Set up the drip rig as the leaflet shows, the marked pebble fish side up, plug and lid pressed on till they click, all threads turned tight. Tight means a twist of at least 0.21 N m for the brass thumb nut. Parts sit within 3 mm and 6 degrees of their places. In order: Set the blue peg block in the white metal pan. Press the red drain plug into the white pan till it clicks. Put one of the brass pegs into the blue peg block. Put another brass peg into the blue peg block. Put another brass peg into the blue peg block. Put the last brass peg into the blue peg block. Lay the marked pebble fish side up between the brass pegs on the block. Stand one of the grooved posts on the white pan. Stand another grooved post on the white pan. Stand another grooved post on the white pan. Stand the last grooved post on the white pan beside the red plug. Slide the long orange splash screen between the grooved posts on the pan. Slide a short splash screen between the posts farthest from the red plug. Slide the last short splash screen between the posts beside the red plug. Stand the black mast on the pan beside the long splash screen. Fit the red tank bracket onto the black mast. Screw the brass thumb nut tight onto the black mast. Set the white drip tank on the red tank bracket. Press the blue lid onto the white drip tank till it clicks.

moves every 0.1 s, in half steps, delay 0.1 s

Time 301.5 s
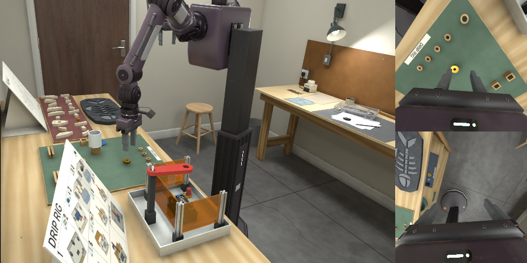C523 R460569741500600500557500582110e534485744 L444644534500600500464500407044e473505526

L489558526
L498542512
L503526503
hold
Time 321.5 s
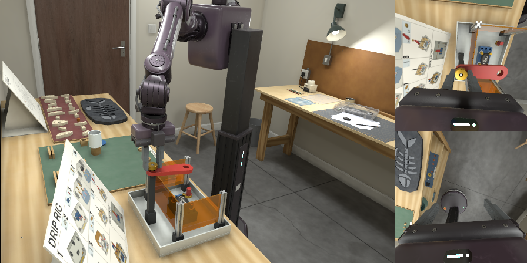C523 R460569741500600500557500582110e534485744 L478615449499600499588501548029e486508523

hold
hold
hold
hold
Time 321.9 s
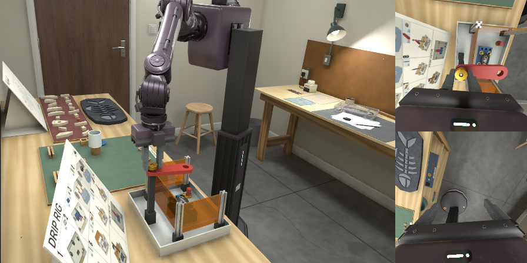C523 R460569741500600500557500582110e534485744 L478615449500600499588501548040e486508523

hold
L504500500500488500500
L504500500500448500500
L503498501501410502500
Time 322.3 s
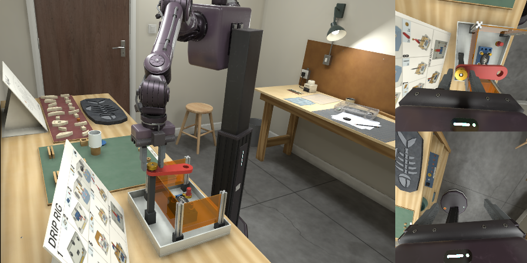C523 R460569741500600500558500582110e534485744 L478615449500600499583500556040e487508523

L501498502501396502500
L503498501501394502500e522516495
L503498501500394500500
L503500501502394499500
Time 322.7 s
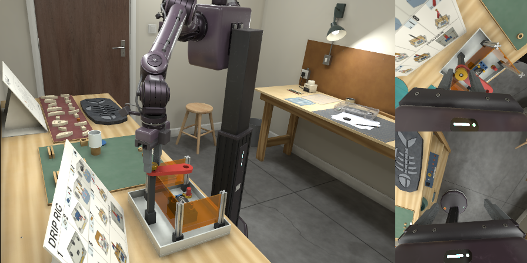C523 R460569741500600500557500582110e534485744 L478615449499600499519501598040e491511522

L503500501503396501500
L503498501501396502500
L504498500500394500500e513530495
L503498501500394500500
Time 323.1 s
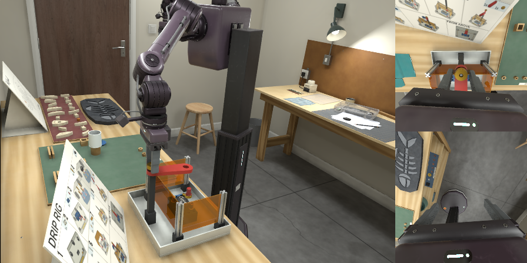C523 R460569741500600500557500582110e534485744 L478615449499600500442500581040e494516521

L503498501500396500500
L504498500502396499500
L503500501503396501500
L501500502501396502500
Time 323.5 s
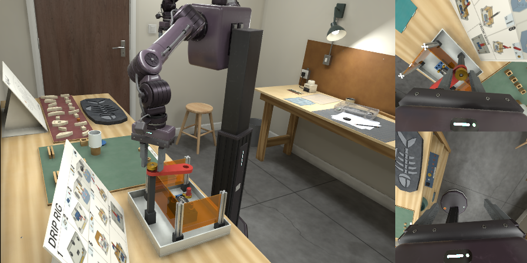C523 R460569741500600500558500582110e534485744 L478615449499600500401499514040e495522520

L503498501500394500500
L504498500500394500500
L503498503502396499500
L503498503503396501500e493508499
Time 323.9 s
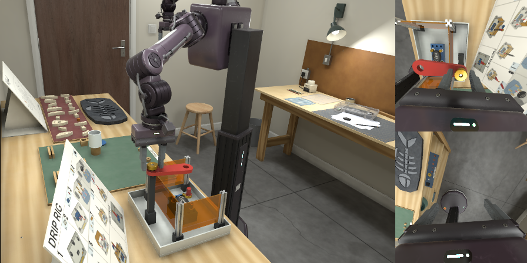C523 R460569741500600500557500582110e534485744 L478615449499600499421499438040e495527520

L503500501501396502500e502500499
L504498500500394500500e502498499
L503498501500394500500e499498503
L503498501500394500500e499500498
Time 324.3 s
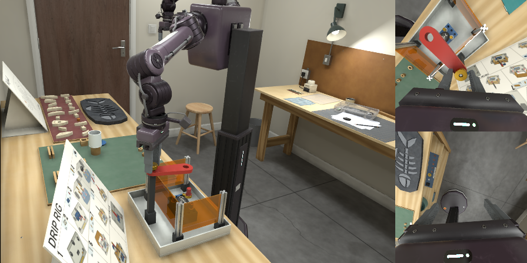C523 R460569741500600500557500582110e534485744 L478615449499600499489499401040e496527520

L503498501501394502500e498504501
L503498501501394502500e497504499
L503498503503394501500e493500499
L503500503503394501500e493498499
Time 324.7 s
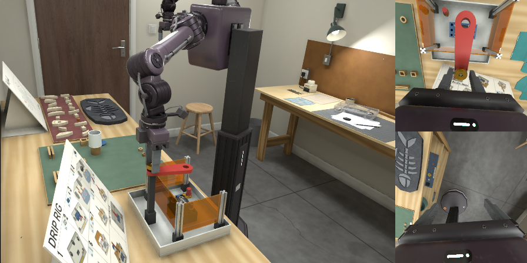C523 R460569741500600500557500582110e534485744 L478615449499600499565500424040e496527520

L504500500500394500500
L503498501500394500500e497504497
L503498501501394502500e497496499
L503498501501394502500
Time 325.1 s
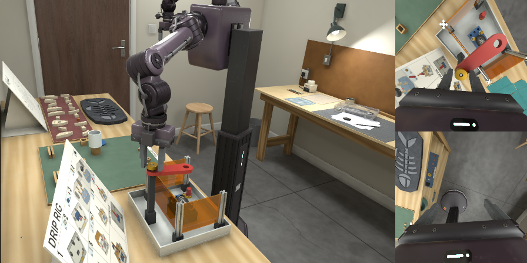C523 R460569741500600500557500582110e534485744 L478615449500600499600500494040e495527520

L503498501500394500500
L503500501500408500500
L503500503501448502500
hold
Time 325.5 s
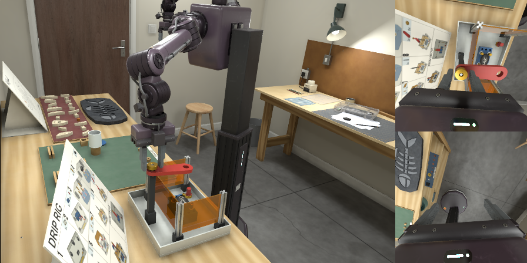C523 R460569741500600500558500582110e534485744 L478615449500600499580501561040e494531520

hold
L503498501500500500460
L503498501
hold
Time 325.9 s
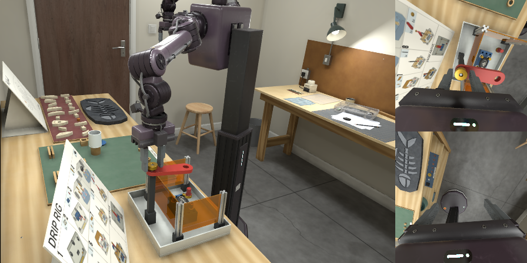C523 R460569741500600500557500582110e534485744 L478615449499600499578501563040e494531520

hold
hold
hold
L503498501500514500500e500490500
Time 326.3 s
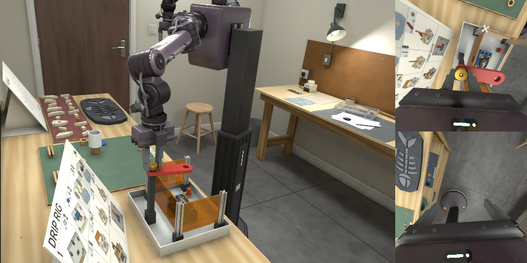C523 R460569741500600500557500582110e534485744 L478615449499600499578501563029e494531520

L503498501500554500500
L503498501498590501500
L503498501498604501500
L503498501500606500500
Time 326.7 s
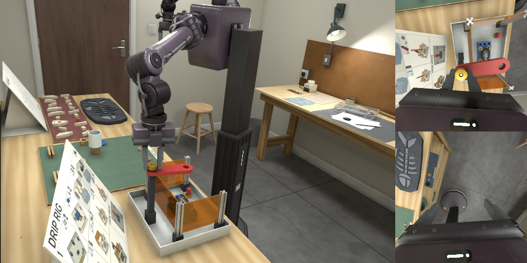C523 R460569741500600500557500582110e534485744 L478615449499600499599501510029e496526520

L504498500500606500500
L503498503497606499500
L503498503497604499500
L504498500500604500500
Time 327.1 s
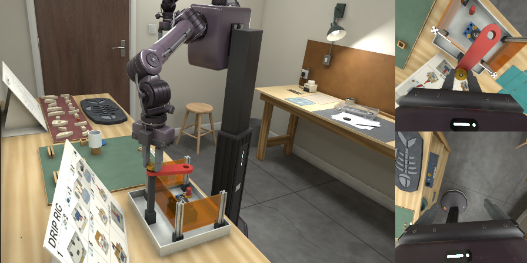C523 R460569741500600500557500582110e534485744 L478615449499600499576500435029e497520521

L504498500500606500500
L503498501499606498500
L503500501497606499500
L503500501497606499500
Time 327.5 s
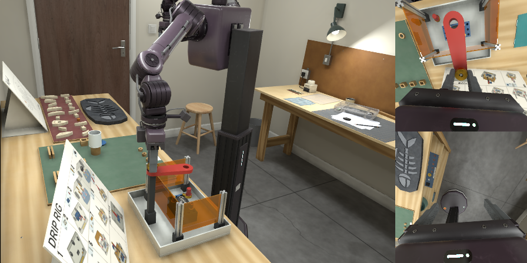C523 R460569741500600500558500582110e534485744 L478615449499600499505499400029e495515521

L504498500499604498500
L504500500499604498500
L504500500500606500500
L503500501500606500500
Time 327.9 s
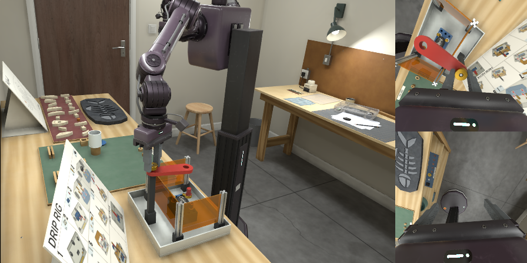C523 R460569741500600500558500582110e534485744 L478615449498600500432499427029e492511522

L503500501499604498500
L503500503499604498500
L503500503499606498500e487496501
L504500500499606498500e496502500
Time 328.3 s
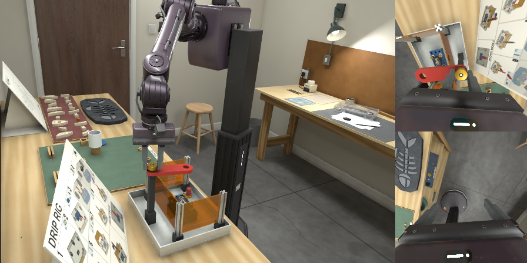C523 R460569741500600500557500582110e534485744 L478615449499600500400499499029e488508523

L504500500500604500500e500504500
L504500500500604500500e499506498
L504500500499606498500e497504499
L504500500499606498500e497504499
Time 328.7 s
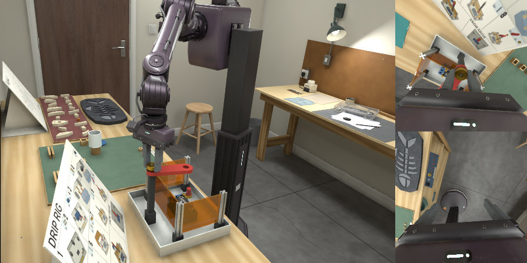C523 R460569741500600500558500582110e534485744 L478615449499600500430499571029e489509523

L504500500499606498500
L504500500499606498500e494500500
L503500501498606501500e502502499
L503500501498606501500e500500500
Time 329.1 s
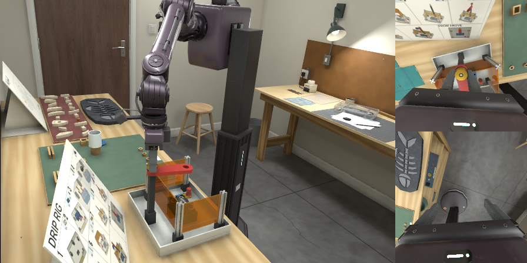C523 R460569741500600500557500582110e534485744 L478615449500600500503500600029e488509523

L503500501500606500500e496502500
L503500501500606500500e497502499
L503500501500606500500
L503500501500594500500
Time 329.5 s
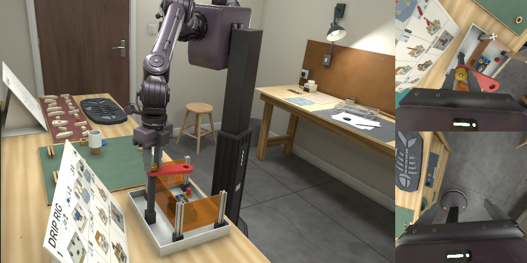C523 R460569741500600500557500582110e534485744 L478615449499600499574501567029e487508523

L503500501500554500500
hold
hold
L503500501500500500511
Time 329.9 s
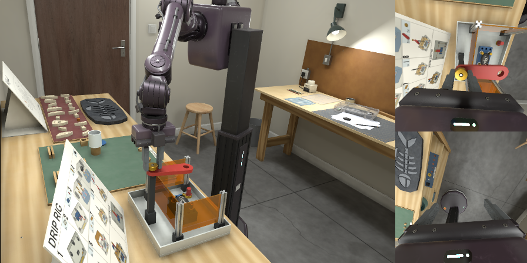C523 R460569741500600500557500582110e534485744 L478615449499600499588501548029e487508523

hold
hold
hold
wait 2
L503496501500498500500
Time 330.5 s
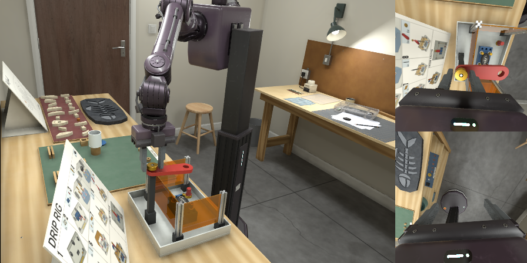C523 R460569741500600500557500582110e534485744 L478615449499600499588501548040e486508523

L503496501500468500500
L503498501500424500500
L503500501501400502500
L504500500501396502500e522516495
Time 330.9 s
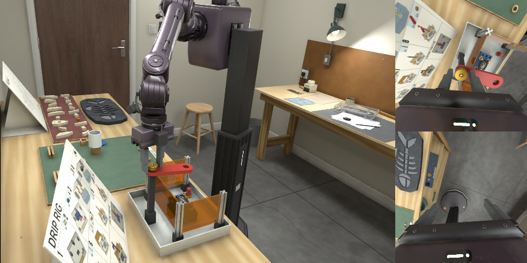C523 R460569741500600500558500582110e534485744 L478615449499600499556501583040e489509523

L504498500503394501500
L503498501502394499500
L503498501500396500500
L503498501500396500500
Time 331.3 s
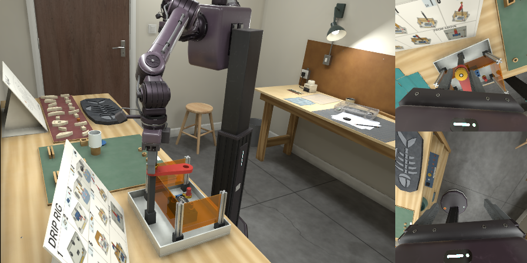C523 R460569741500600500558500582110e534485744 L478615449499600500479500598040e493513522

L503498501501394502500e508530494
L503500501501394502500
L504500500500396500500
L504498500502396499500
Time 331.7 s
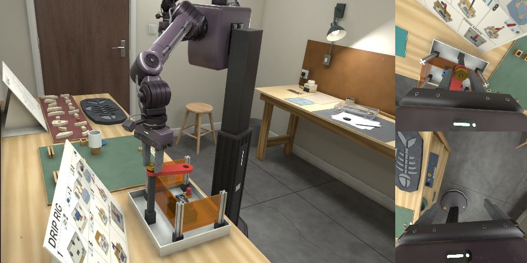C523 R460569741500600500557500582110e534485744 L478615449499600500415499552040e495518521

L503498501503396501500
L501498502500394500500e500536496
L503498501500394500500
L505500502501396502500
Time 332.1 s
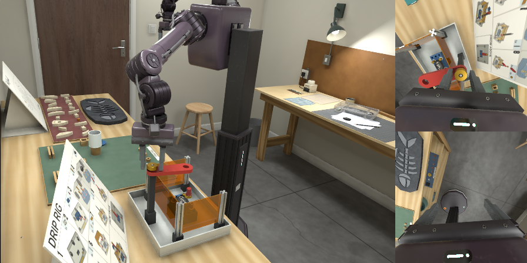C523 R460569741500600500558500582110e534485744 L478615449499600500403499474040e496525520

L504500500502396499500e490516498
Re497500499 L503498501502394499500
L501496502500394500500e497504499
L503498501501394502500e499498498
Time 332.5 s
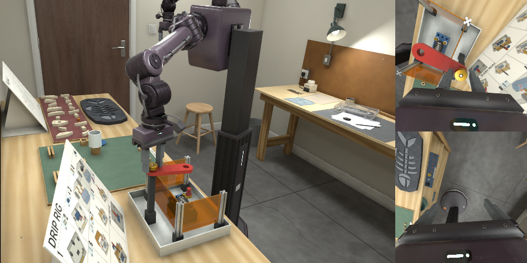C523 R460569741500600500557500582110e534485744 L478615449499600499452499412040e495527520

L503500503501396502500e502502499
L503498501500396500500e499500498
L503500501501394502500e500502500
L503498501501394502500e498502501
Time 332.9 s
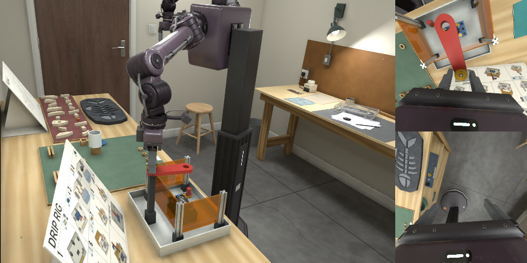C523 R460569741500600500558500582110e534485744 L478615449499600499529499404040e496527520

L504498500502394499500e496500500
Re497500499 L503500501502394499500e494500500
L503498501501394502500e497502497
L503498501501394502500e496500500
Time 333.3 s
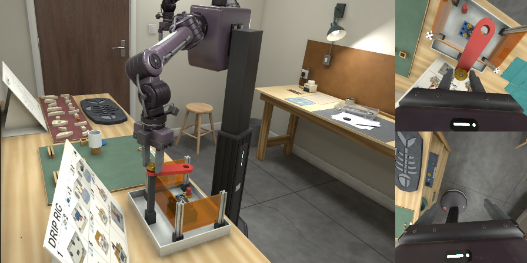C523 R460569741500600500557500582110e534484744 L478615449499600499589500455040e495527520

L503500503501394502500e500504500
L503496503500394500500e499504498
L504498500500394500500
L503500501501396502500
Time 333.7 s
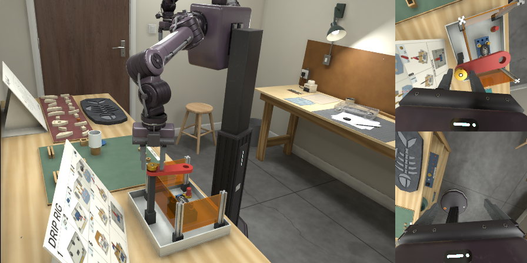C523 R460569741500600500558500582110e534485744 L478615449500600499594501533040e495529520

L503498501501426502500
L503500501500470500500
L502500504500494500500
L502498504500500500460
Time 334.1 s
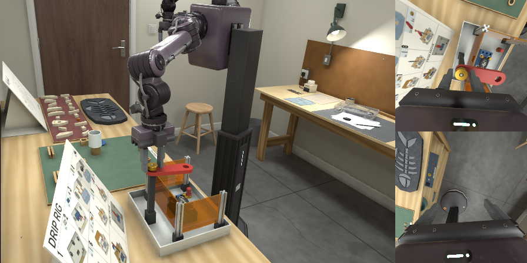C523 R460569741500600500557500582110e534485744 L478615449500600499578501563040e494531520

hold
hold
hold
hold
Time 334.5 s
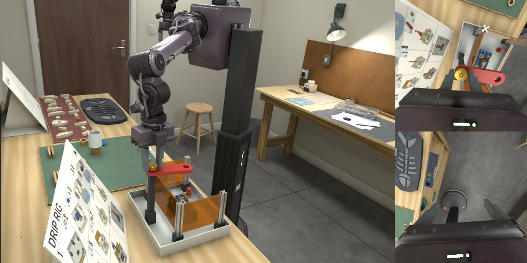C523 R460569741500600500558500582110e534485744 L478615449500600499578501563029e494531520

hold
L504498500501502502500
L504498500500532500500
L503500501500576500500e504480498
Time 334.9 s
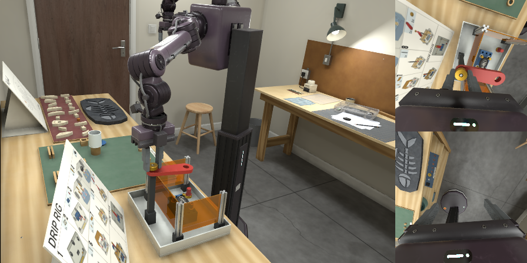C523 R460569741500600500557500582110e534485744 L478615449500600499584501555028e494530520

L503500501500600500500
L503500503498604501500
L503500503500606500500
L503500501500606500500
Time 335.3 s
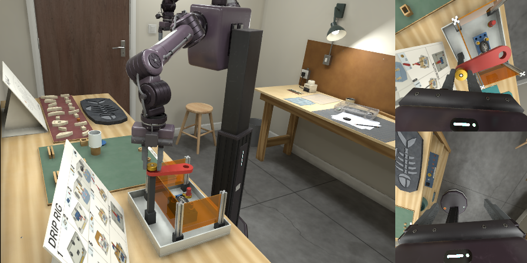C523 R460569741500600500558500582110e534485744 L478615449499600499598501480028e496525520

L503500501499606498500
L503500501499606498500
L503500501499604498500
L503500501499606498500
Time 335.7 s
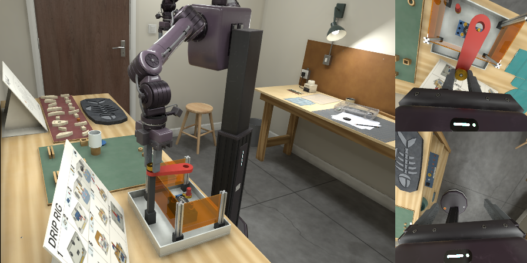C523 R460569741500600500557500582110e534485744 L478615449499600499553500415028e495519521

L504500500500606500500
L504500500500606500500
L503500503497604499500
L503500503497606499500
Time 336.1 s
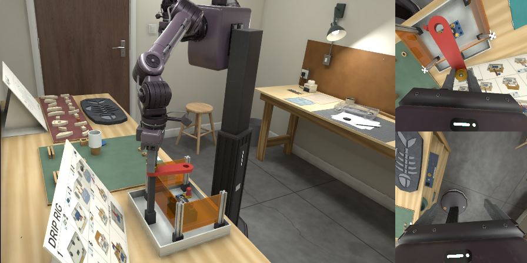C523 R460569741500600500557500582110e534485744 L478615449498600499476499403028e494513522

L504500500499606498500
L504500500499604498500
L503500501499604498500
L503500501499606498500
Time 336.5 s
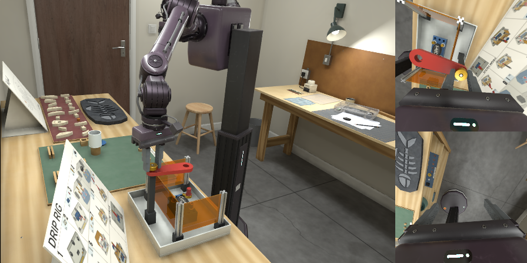C523 R460569741500600500558500582110e534485744 L478615449498600500413498450028e490510523

L504500500499606498500e483496501
L504500500499604498500e493502499
L504500500499604498500e497504499
L504500500499606498500e498502501
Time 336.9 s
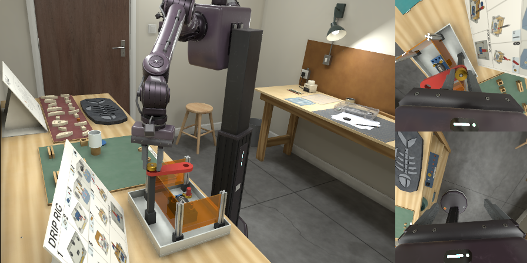C523 R460569741500600500558500582110e534485744 L478615449499600500404499528028e489509523

L504500500499606498500e497504499
L504500500499606498500
L504500500500606500500e494500502
L504500500498606501500e502502499
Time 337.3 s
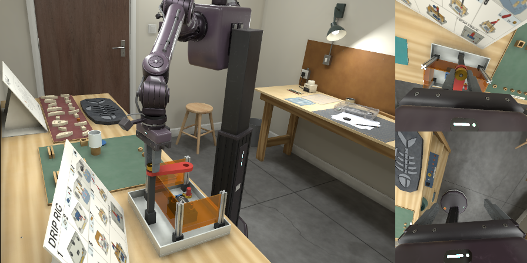C523 R460569741500600500558500582110e534485744 L478615449499600500454500589028e488509523

L503500501497606499500e504502498
L502500499499606498500
L504500498500606500500e494502500
L503500501500606500500e500502500
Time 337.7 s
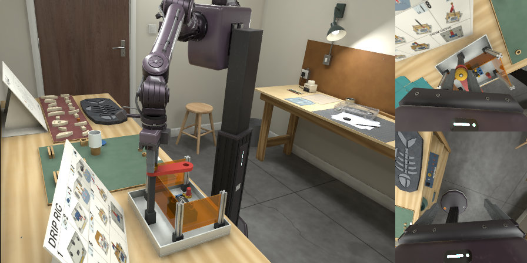C523 R460569741500600500558500582110e534485744 L478615449499600500533500594028e488509523

L503500501497606499500
L503500501500604500500
L503500501500574500500
L503500501500532500500
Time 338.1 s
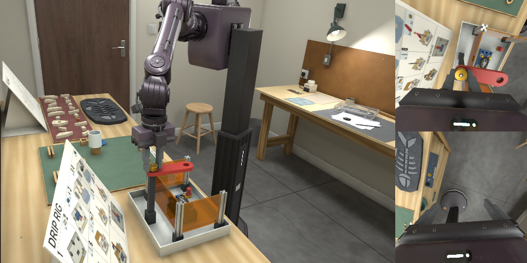C523 R460569741500600500557500582110e534485744 L478615449500600499586501550028e486508523

L503500501500506500500
hold
hold
L504500500500500500512
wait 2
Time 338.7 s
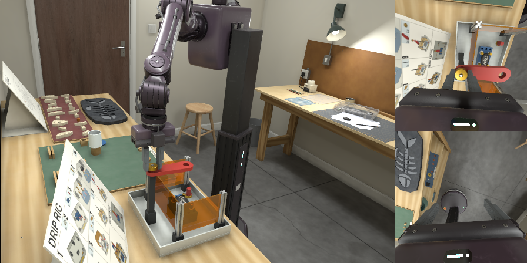C523 R460569741500600500558500582110e534485744 L478615449500600499588501548028e486508523

hold
hold
L503498501
L503498501500488500500
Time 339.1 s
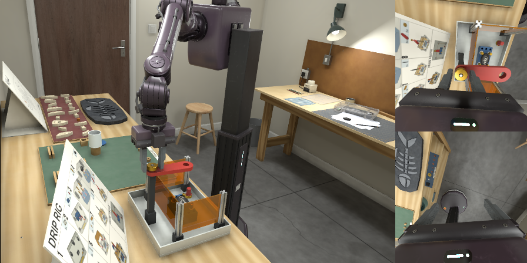C523 R460569741500600500557500582110e534485744 L478616449500600499588501548040e486508523

L503498501501452502500
L503498501501422502500
L503498501500410500500
L503498501500410500500e517516495
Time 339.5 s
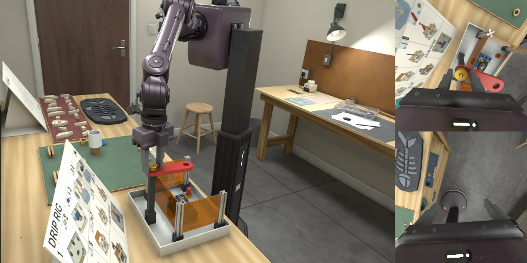C523 R460569741500600500558500582110e534485744 L478616449500600499554501584040e489509523

L503498501501410502500
L503500501501410502500
L504498500502408499500
L502498499502408499500
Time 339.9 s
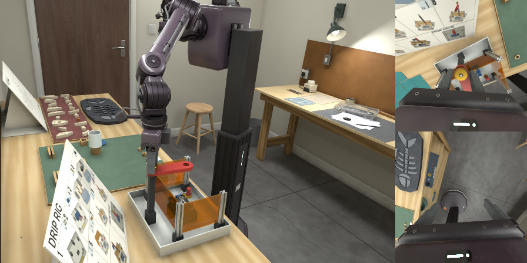C523 R460569741500600500557500582110e534485744 L478615449499600500487500599040e493513522

L500500500500410500500
L503500501500422500500
L505498502500456500500
hold
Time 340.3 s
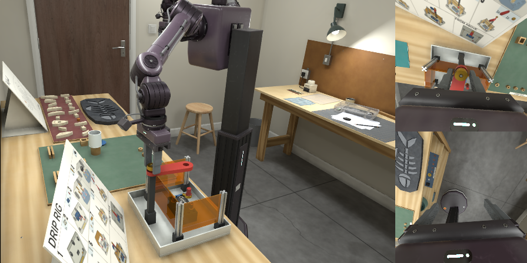C523 R460569741500600500557500582110e534485744 L478616449500600500437500578040e494516521

hold
L503498501501500502460
hold
hold
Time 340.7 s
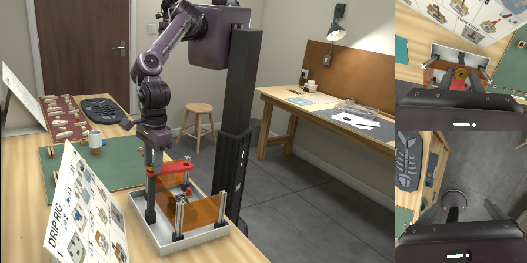C523 R460569741500600500558500582110e534485744 L478615449499600500437499577040e494516521

hold
hold
hold
L503498501500510500500
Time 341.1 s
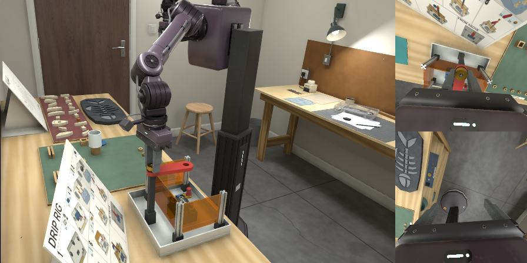C523 R460569741500600500557500582110e534485744 L478615449499600500437499578029e494516521

L503498501500536500500
L503498501498558501500
L503500501498568501500
L503500501500560500500
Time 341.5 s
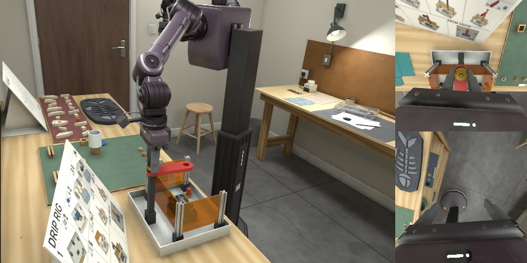C523 R460569741500600500557500582110e534485744 L478616449499600500470500595029e493513522

L503498501500534500500
hold
hold
hold
L503498501500512500500
